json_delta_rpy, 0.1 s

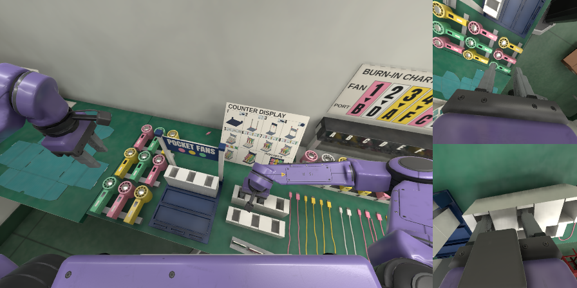R 346 -145 69, 0 0 -100, -29 -96 0, 66. L 360 329 374, 0 0 -100, -100 0 0, 40. Base. Head 0 54. Camera 123 0 761, 58 0 -81, 0 -100 0

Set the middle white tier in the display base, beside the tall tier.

{"right": {"grip": 0.28}}
